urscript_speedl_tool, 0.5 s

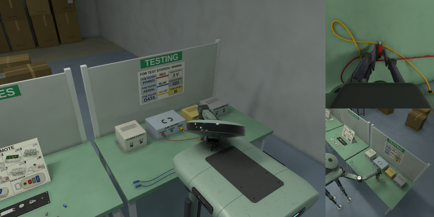R 291 1140 1507, 1 99 -11, -99 0 -12, 21. Base. Camera 1966, -1 50 87, 100 2 0

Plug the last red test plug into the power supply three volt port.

speedl(in_tool([-0.010, 0.000, 0.004, 0.00, 0.00, 0.00]), a=5)
rq_move(210)
set_base([0.000, 0.000, 0.000])
